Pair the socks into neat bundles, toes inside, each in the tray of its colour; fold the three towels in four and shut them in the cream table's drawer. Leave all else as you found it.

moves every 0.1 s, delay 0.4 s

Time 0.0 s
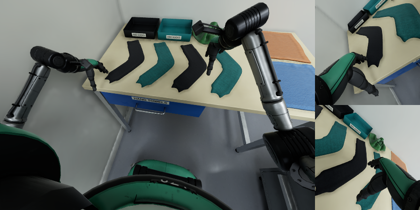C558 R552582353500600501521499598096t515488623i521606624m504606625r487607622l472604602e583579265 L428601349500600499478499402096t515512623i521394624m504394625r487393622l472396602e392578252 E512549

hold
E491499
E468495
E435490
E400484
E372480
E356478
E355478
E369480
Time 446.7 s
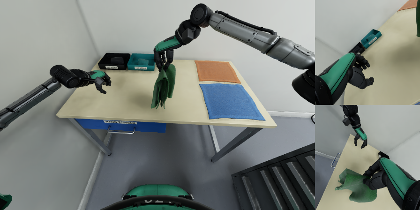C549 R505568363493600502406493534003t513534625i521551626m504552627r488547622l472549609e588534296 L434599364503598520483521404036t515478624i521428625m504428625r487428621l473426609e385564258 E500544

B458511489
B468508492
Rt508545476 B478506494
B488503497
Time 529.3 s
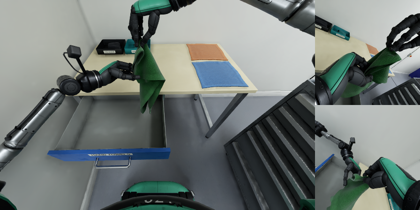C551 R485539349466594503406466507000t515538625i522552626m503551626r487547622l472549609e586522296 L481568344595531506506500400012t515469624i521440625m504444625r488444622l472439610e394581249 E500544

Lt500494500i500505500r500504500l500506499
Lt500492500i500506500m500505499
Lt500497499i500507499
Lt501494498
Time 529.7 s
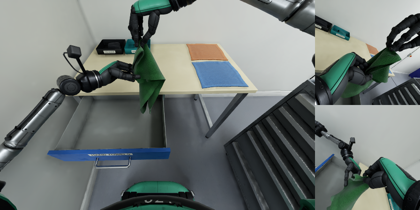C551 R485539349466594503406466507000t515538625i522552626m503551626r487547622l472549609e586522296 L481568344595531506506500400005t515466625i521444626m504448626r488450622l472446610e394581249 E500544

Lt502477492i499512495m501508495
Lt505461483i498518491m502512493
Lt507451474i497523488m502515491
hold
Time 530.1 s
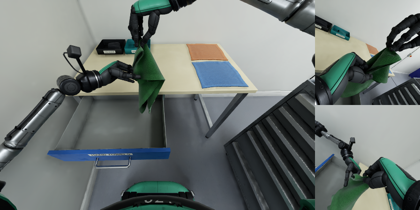C551 R485539349466594503406466507000t515538625i522552626m503551626r487547622l472549609e586522296 L481568344595531506506500400004t514467626i521447626m503450627r488453622l472451609e394581249 E500544

hold
L501499500
hold
L501499500
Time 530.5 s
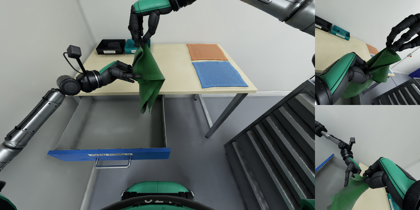C551 R485539349466594503406466507000t515538625i522552626m503551626r487547622l472549609e586522296 L481568344595531506506500400001t514465625i521448626m503449627r488453622l472451609e394581249 E500544

L501500500
L502500500
hold
L502499500
hold
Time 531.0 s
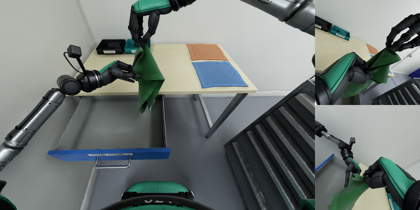C551 R485539349466594503406466507000t515538625i522552626m503551626r487547622l472549609e586522296 L481568344595531506506500400001t515464625i522448626m504449627r488453622l472451609e395582249 E500544

L502499500
hold
L501500500
L501500500
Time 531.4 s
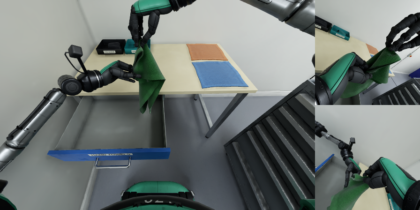C551 R485539349466594503406466507000t515538625i522552626m503551626r487547622l472549609e586522296 L482568344595531506506500400001t515464625i522448626m504449627r488453622l472451609e395582249 E500544

hold
L501499500
hold
hold
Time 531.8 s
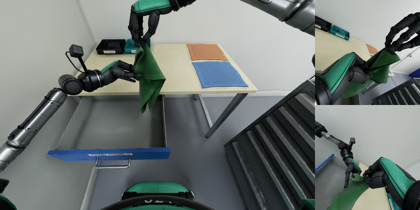C551 R485539349466594503406466507000t515538625i522552626m503551626r487547622l472549609e586522296 L482568344595531506506500400001t515464625i522448626m504449627r488453622l472451609e395582250 E500544

hold
hold
R500499499499502501500 L499499500
R500499499498504501500 L497499499501500501500
R500500500497507501500 L495498498501500502500
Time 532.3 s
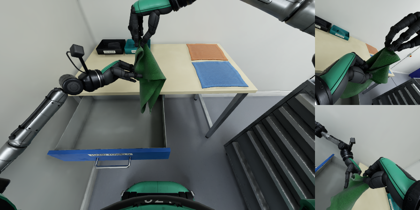C551 R485539349466594503406466507000t515538625i522552626m503551626r487547622l472549609e586522296 L483568344595531506506500400001t515464625i522448626m504449627r488453622l472451609e396582250 E500544

R500500500497509501500 L493498497500499503500
R500500499496511502500 L491497496500498504500
R501499499496512502500 L490496496500498505500
R500499499495513502500 L490495496501499505500
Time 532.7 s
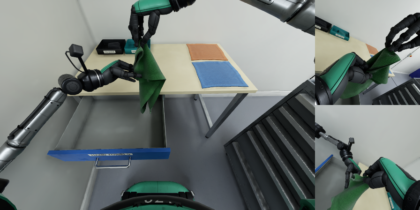C551 R485539349466594502407465511000t515538625i522552626m503551626r487547622l472549609e587522295 L482568344595532506506500400001t515464625i522448626m504449627r488453622l472451609e395582250 E500544

R500500499495513502500 L490495497501499504500
R500500499495513502500 L489495498500498504500
R501500499495513501500e507485493 L489494498500498504500
R501500500495514501500 L490494498500499505500
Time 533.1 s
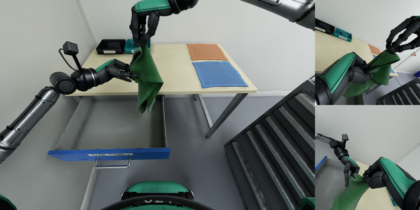C551 R485539348464593503411464527000t514538625i522552626m503551626r487547622l472549609e590520293 L478567343592537508509501400001t515464625i522448626m504449628r488453622l472451609e393580248 E500544

R501500500495514502500 L490494498501499505500
R500500499495513503500 L490493499501498505500
R500500499495512503500 L490493499501498505500
R501500499495512504500 L490492499501499506500
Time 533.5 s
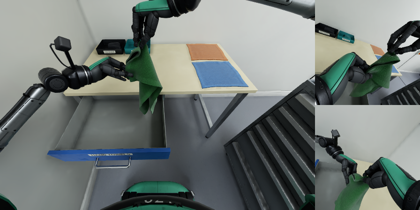C551 R485540348462592502418465546000t514538625i522552626m503552626r487547622l472549609e593517291 L474565342590543510511502401001t515464625i522448626m504449628r488453622l472451609e389577247 E500544

R501501500495512505500 L489492500501500506500
R501501499494512505500e502485492 L489491500501499507500
R501501499494512505500 L489490501501499507500e492486502
R501501499494512505500 L489489500501499507500
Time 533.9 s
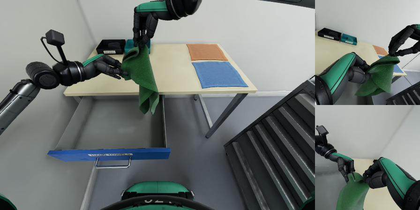C551 R485540348459591503429466562000t514538624i522552626m503552626r487547622l472549609e594511288 L470563342586549513513504401001t515464625i522448626m504449628r488453622l472451609e387573246 E500544

R500501499494512506500 L489489501501499507500
R500501499494512506500 L490489500501499507500
R500501499494512506500 L491489501501499506500
R501501499494512505500 L491488501501500506500
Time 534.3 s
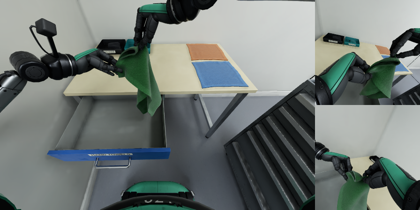C551 R485540348453588503443467575000t514539624i522552626m502552626r487547622l472549609e595506285 L466560342581557514513507401001t515464625i522448626m504449628r488453622l472451609e384568247 E500544

R501502499494512506500 L492488501501500507500
R501502499495512506500 L493488501502499507500
R501503499495512506500 L494489501502499507500
R500503498495511507500 L494489501502499506500
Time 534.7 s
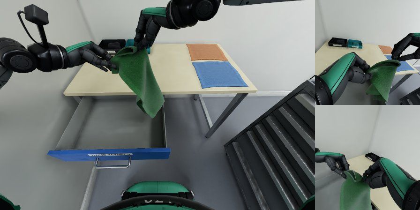C551 R485541348446584504459470586000t513539624i522552626m502552626r487547622l472549609e595501283 L462556343575564516513509401001t515464625i522448626m504449628r488453622l472451609e382564248 E500544

R500503499496511508500 L494488501501499506500
R500504498497511509500 L495488501501498506500
R501504498497511509500 L496487501502498506500
R501504498497511509500 L496488501502498506500
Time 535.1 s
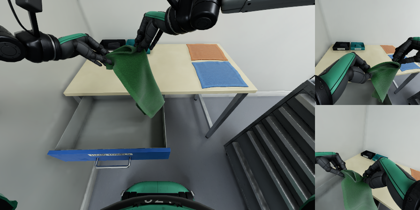C551 R485542347440580507476473593000t513539624i522552626m502552626r487547622l472549609e595500283 L458552343569570518513513402001t515464625i522448626m504448628r488453622l472451609e381560250 E500544

R500504498497511509500e502512504 L496487502502499506500
R499505498497511509500e500512505 L496487502502499506500
R499505498497511509500e499510505 L497487502502499506500
R500504498497510508500e499511505 L498487502502498505500
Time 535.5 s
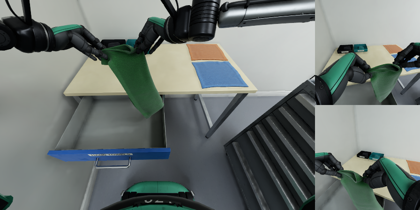C551 R485543347432573513493476597000t513539624i522552626m502552626r487547622l472549609e597506284 L456547344562575521514516402001t515463625i522448626m504448628r488453622l472451609e381557253 E500544

R500504497497508507500e500510504 L498488502502499505500
R500504498498506505500e499509504 L498491501501499504500
R500503499499505503500e498505503 L498493501
R501502500499503501500
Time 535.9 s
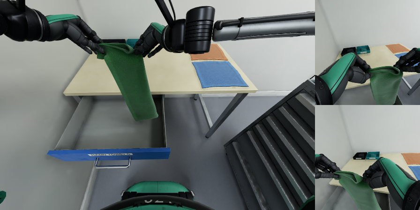C551 R484545346426564521510480597000t513539624i522552626m502552626r487547622l472549609e598511286 L455543345555580524514520403000t515463625i522448626m504448628r488453622l472451609e382556256 E500544

hold
L499498500501500500500
hold
hold
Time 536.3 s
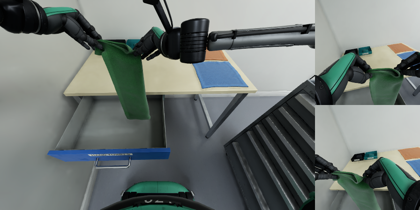C551 R483545346424559526520483597000t513539624i522552626m502552626r487547622l472549609e597514288 L455540345551582526514522403000t515463625i522448626m504448628r488453622l472451609e382554259 E500544

hold
L498498500
hold
hold
